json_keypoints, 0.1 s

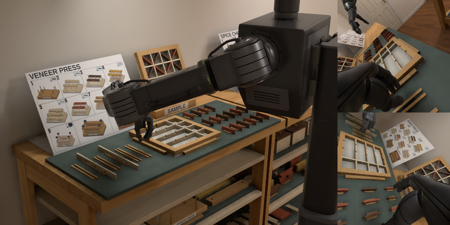R 379 -413 163, 0 0 -100, 87 50 0, 81, tips 13 -11 103, 20 89 104, 5 90 105, -9 33 56, -18 32 50. L 498 16 73, 1 -1 -100, 27 96 -1, 13, tips 13 -27 105, 20 -52 106, 5 -52 106, -8 -34 56, -18 -33 50. Base. Camera -320 1216 705, 48 -80 -35, -86 -51 0
{"right": {"points": [378.5, -413.4, 283.1, 335.3, -438.2, 162.9, 422.5, -388.0, 163.3], "thumb": [12.7, -10.6, 103.2], "index": [19.7, 89.0, 104.3], "middle": [5.5, 89.6, 105.3], "ring": [-8.5, 33.4, 55.6], "little": [-17.9, 32.4, 50.1]}, "left": {"points": [496.1, 17.7, 193.3, 502.0, 31.8, 73.1, 493.3, 0.2, 73.5], "thumb": [12.6, -26.8, 104.6], "index": [19.8, -52.1, 105.8], "middle": [5.1, -52.2, 105.5], "ring": [-8.3, -34.2, 55.6], "little": [-18.1, -33.2, 49.7]}, "base": [0.0, 0.0, 0.000]}

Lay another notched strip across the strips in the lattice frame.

{"right": {"points": [378.6, -413.3, 283.1, 335.4, -438.1, 162.9, 422.6, -388.0, 163.3], "thumb": [12.5, -10.3, 103.3], "index": [19.2, 89.0, 104.3], "ring": [-8.6, 33.6, 56.1], "little": [-17.4, 32.4, 50.2]}, "left": {"points": [514.5, 76.6, 182.6, 518.8, 91.9, 62.6, 510.2, 60.7, 62.7], "thumb": [12.7, -26.7, 104.6], "middle": [5.1, -52.3, 105.5], "ring": [-8.3, -34.3, 55.2], "little": [-18.0, -33.2, 49.6]}, "base": [0.0, -0.1, 0.000]}
